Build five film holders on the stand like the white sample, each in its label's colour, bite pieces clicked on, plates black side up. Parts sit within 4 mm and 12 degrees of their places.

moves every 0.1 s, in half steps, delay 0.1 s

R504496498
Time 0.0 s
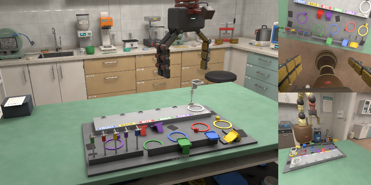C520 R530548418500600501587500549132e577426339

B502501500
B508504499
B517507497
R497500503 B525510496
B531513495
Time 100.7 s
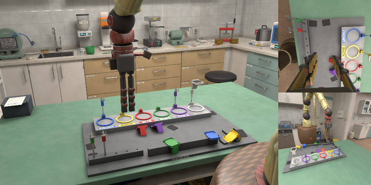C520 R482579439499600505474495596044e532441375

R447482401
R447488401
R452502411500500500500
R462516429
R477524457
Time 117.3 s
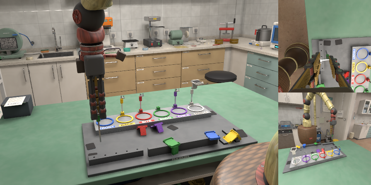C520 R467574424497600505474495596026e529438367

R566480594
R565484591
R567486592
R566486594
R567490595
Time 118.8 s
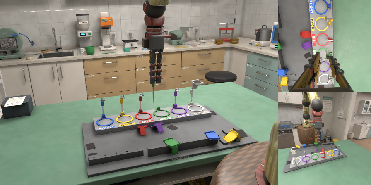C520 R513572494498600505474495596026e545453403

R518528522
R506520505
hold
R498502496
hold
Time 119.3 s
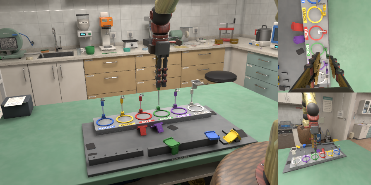C520 R518579501498600506474494596026e546459409

hold
hold
hold
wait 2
R500496497
R498496496
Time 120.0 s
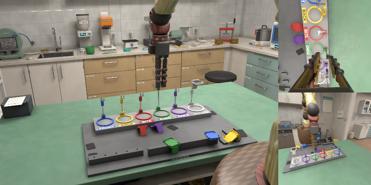C520 R518579501498600506474494596026e546459409

hold
hold
hold
R501500499
R501502499
R501506499
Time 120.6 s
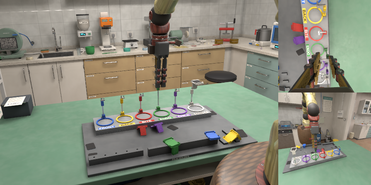C520 R518579501498600506474494596026e546460409

R501506499
R501506496
R501506496
hold
hold
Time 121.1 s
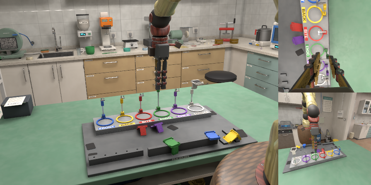C520 R518582501498600506474494596026e546460409

hold
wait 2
R501506499
R501514499
R500516497
R500512497
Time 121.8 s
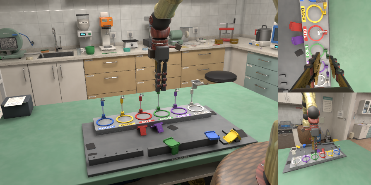C520 R518584501498600506474494596026e546461410

R500516497
R501522496
R500518497
R501506499
R501498499
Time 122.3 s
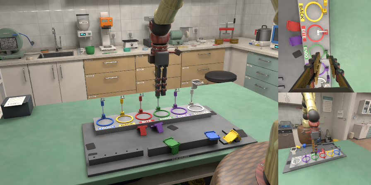C520 R518589501498600506474494596026e545464412

hold
hold
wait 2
R500496497500500500510
R500496497500500500508
hold
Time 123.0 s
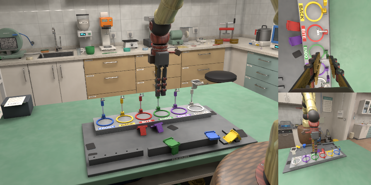C520 R518589501498600506474494596026e545464412

hold
hold
hold
R501488499500500500507
R501474499
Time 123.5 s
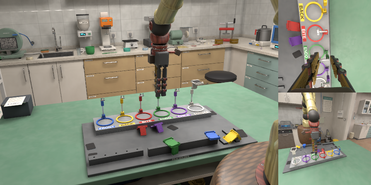C520 R518589501498600506474494596035e545464412

R504460496500500500519
R508456488501500499500
R523464469501500493500
R543482445504500484500
R561500426503500479500
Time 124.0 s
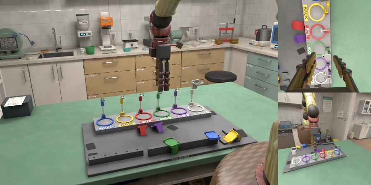C520 R522581496503600507473494596054e546456405

R568510416505500474500
R572516414503502473500
R572522414503502473500
R573526415503500473500
R573528415503500473500
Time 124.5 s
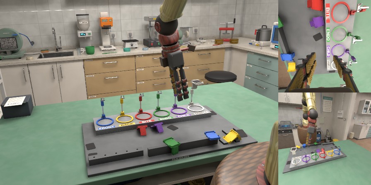C520 R538585478522597511473495596054e548450396

R573530415505500474500
R575530417505502474500
R575534417505502474500
R574536421503502473500
R574540424503500473500
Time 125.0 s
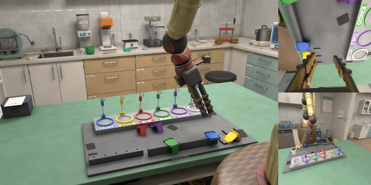C520 R558595455544589515473497596054e548449388

R575540428503500476500
R571542438504500481500
R561540455502502486500
R543534474501500490500
R525524491
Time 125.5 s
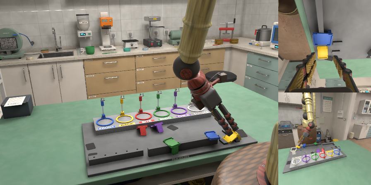C520 R573605443556581517473499596054e549454388

R513512498
R506502500
hold
hold
hold
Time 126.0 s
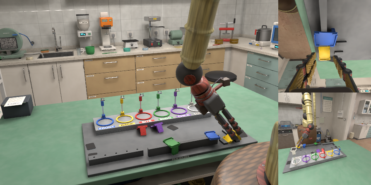C520 R575607442557580517473499596054e550457389

R501498499
hold
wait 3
R507506498
R513514501501502499500e501518520
R517520502e502520524
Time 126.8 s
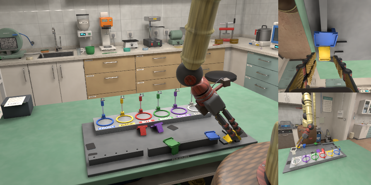C520 R577609443558580517473499596054e550458391

R516516504501500501476e504518520
R510510501e505512513
R506502500e502506507
Re497506506
hold
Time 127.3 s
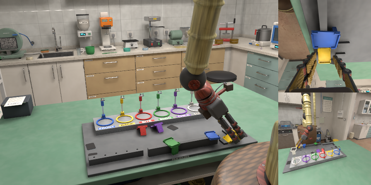C520 R579612443557580517473499596046e551460393

hold
hold
hold
hold
R501498499500500500490
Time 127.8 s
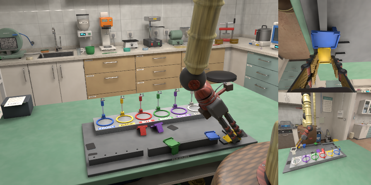C520 R579612444557580517473499596037e551460393

hold
hold
hold
hold
hold
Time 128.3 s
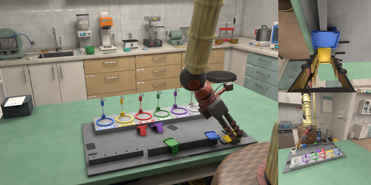C520 R579612444557580517473499596036e551460393

hold
R499480499500498500500
R490460502500496500500
R465436514499484507500
R440426523496472510500
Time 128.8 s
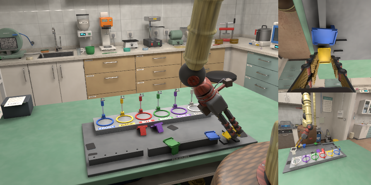C520 R577607444557580518471499596036e551458391

R418422535495464514500
R407432539491460516500
R402440543489456517500
R401448545488454516500
R398450545488454516500
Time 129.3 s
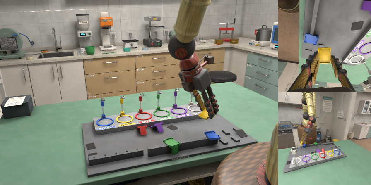C520 R553589454536588530438499578036e549441379

R397452543486452515500
R395456545486452515500
R395458545484452515500
R394462543482452513500
R393464545482450511500
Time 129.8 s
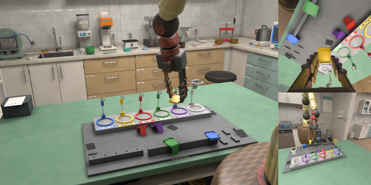C520 R526578465514595528412500547036e546436381

R393466545481450509500
R393468545481450509500
R393472545479450508500
R393476545479450505500
R391482546479448502500
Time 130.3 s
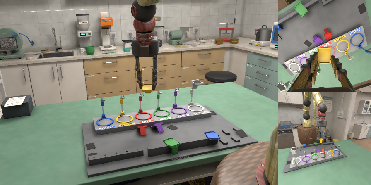C520 R499571476501599513400500506036e538442391

R393490545480450501500
R411508537483458501500
R434520526489470500500
R469526512494482500500
R492518503
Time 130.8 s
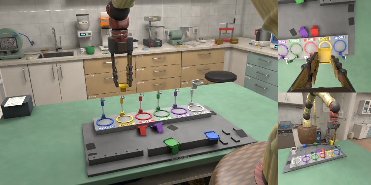C520 R478574485500600500403500474036e526457403

R506510497
hold
R503498500
hold
hold
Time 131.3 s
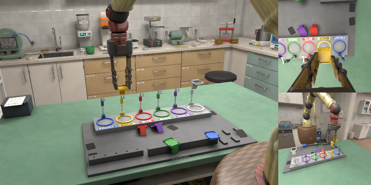C520 R478575485500600500404500473036e526458403

hold
hold
hold
hold
R506496500
hold
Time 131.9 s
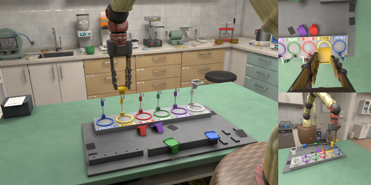C520 R478575485500600501404500473036e526458403

hold
hold
R504500498499500501500
R504502498
R506506500
R504504501
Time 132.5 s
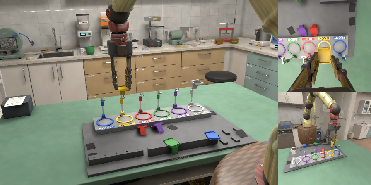C520 R479576485499600500404499473036e526458404

R504506498
R503504497
R503502497
hold
hold
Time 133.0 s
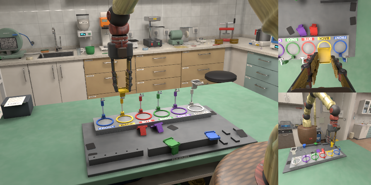C520 R479578485499600500404499473036e526459404

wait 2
R503500503
R502506504
R502514504
R501520501
R504530498
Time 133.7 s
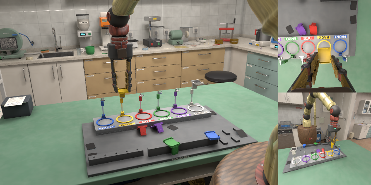C520 R478579486499600500404499473036e525460405

R504538498
hold
hold
R504524498
R504510498
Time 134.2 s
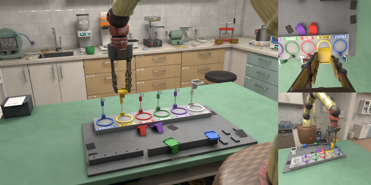C520 R478579486499600500404499473036e525462407

R506496497
R506486497
R507484496
hold
hold
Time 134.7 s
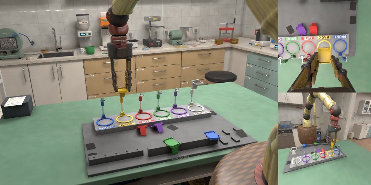C520 R478578486499600499404499473036e526460405

hold
hold
R501498499
hold
hold
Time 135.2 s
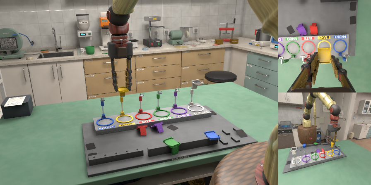C520 R478578486499600500404499473036e526459405

hold
R505502491504500501500
R507510487509500503510
R507508487507500501509
hold
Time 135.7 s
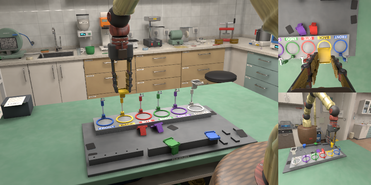C520 R479579485498600503404499473036e526458403

hold
hold
hold
R503494500500500500506
R503480497
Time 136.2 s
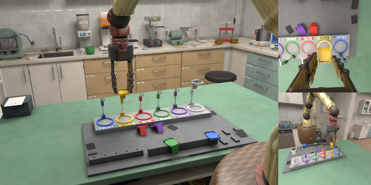C520 R479579484499600504404500473046e526457403

R507464496501502501518
R522460488499512501500
R546468474499524501500
R574484459499542501500
R594498446499554501500
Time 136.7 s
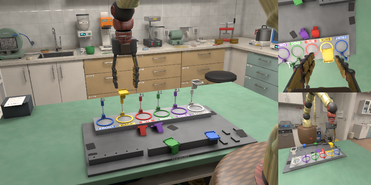C520 R487573480498600504401499489064e532449398

R605510440499560501500
R607516438497562500500
R605520440497562500500
R604524441497560500500
R604528441499560501500
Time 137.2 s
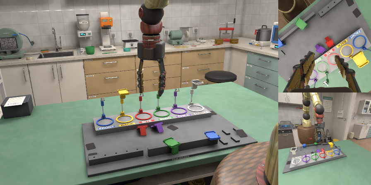C520 R513578465498600504409497541064e545440389

R603530440497558500500
R603530440499558499500
R601532441500558500500
R601536441500558500500
R600540443499558501500
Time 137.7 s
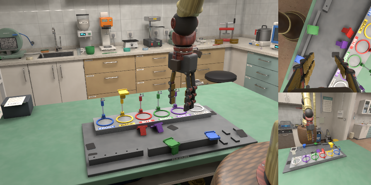C520 R536586452498600504438495578064e554436385

R597544443499558501500
R591550446500554500500
R573550456500544497500
R553550467499532499500
R529540483500518500500
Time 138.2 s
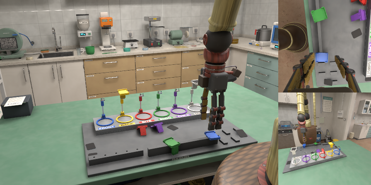C520 R558598440498600504478495597064e564437386

R510528493
R501510499
R498502496
hold
hold
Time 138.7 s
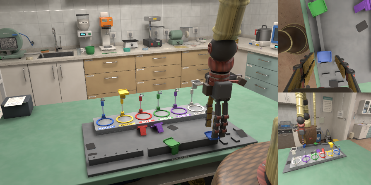C520 R560604439498600504483495598064e565441390

hold
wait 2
R499498499
R497498497
hold
R499496499
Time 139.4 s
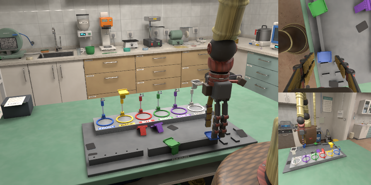C520 R560604439498600504483495598064e565441390

hold
hold
R500510497
R501522499
R501528499500500497500
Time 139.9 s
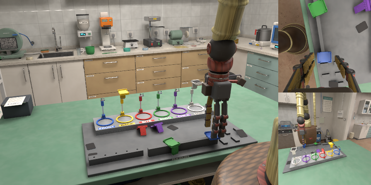C520 R560605439498600504483495598064e565443392

R501522501501500499476
R500514497
R500506497
hold
hold
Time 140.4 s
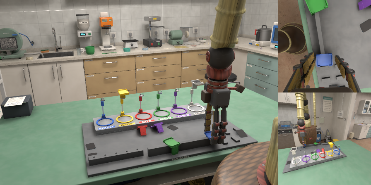C520 R560610440499600505483495598064e564445394

hold
hold
hold
hold
hold
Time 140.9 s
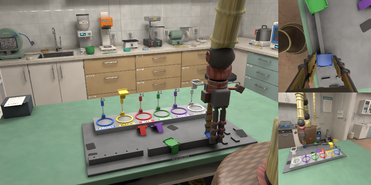C520 R560610440499600505483495598047e564445395

R496480499500500500490
R487460502
R459438514
R433428522500498500500
R409426533
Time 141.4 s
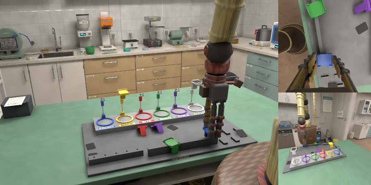C520 R555602441499600505483495598047e561440388

R402434535499496501500
R398440536
R399444538500496503500
R399446538
R398450536501496501500
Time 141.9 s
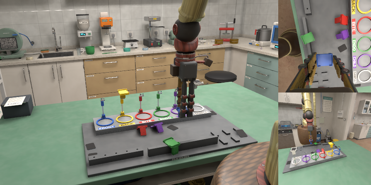C520 R530586450499600505480495598047e551436384

R397452538
R395456539
R394458541500498503500
R394460541500496503500
R394462541501496501500
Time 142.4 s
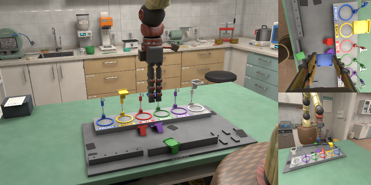C520 R503575460499600505478495597047e539439386

R395466539501496501500
R392472539
R391478541500496503500
R391488541
R397500540501496501500
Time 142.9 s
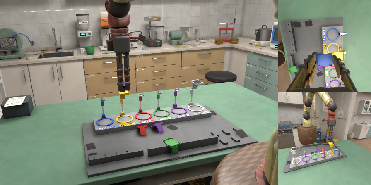C520 R475568470499600504475496597047e525449392

R419522531
R444536522
R476538508
R496524502
R507510498
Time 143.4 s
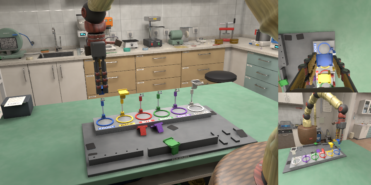C520 R458575476499600505474495596047e517459398

hold
hold
hold
hold
hold
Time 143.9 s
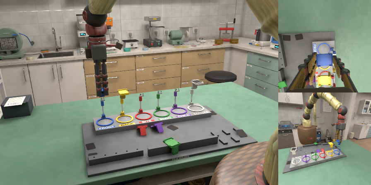C520 R458576476498600505474495596047e517459398

hold
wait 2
R504496498
R507496498
hold
hold
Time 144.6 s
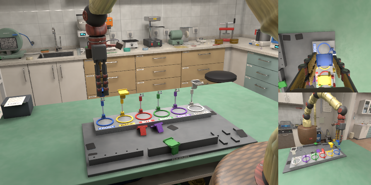C520 R459576476498600505474495596047e517459398

hold
R503498500
R501500501499500501500
hold
R504500501
R504502498
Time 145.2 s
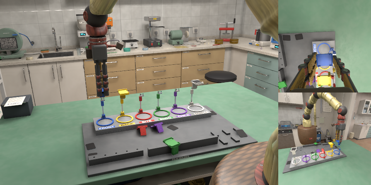C520 R459577477498600504474495596047e517460398

R504504498
R503504497
R503504500
R504504498
R504500498
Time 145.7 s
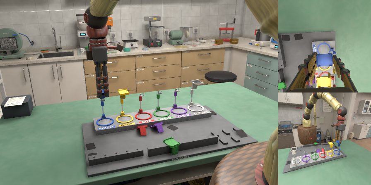C520 R459579477498600504474495596047e517460399

hold
hold
hold
hold
R501500501
R502506504
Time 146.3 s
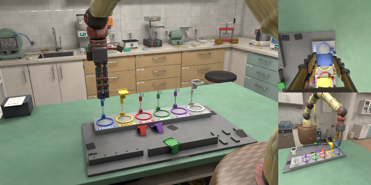C520 R459579477498600504474495596047e517461399

R503514503
R503520500
R504530498
R504538498
hold
